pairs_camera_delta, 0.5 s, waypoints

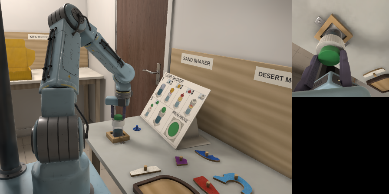R -107 86 1084, -5 96 28, 100 6 -4, 40. Base. Camera 510, 5 -96 -28

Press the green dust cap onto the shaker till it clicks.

position x=+0 y=+2 z=+1 rotation rx=-0.2 ry=+0.1 rz=-0.4 grip=+13 | base forward=+0 left=+0 turn_left=+0.0
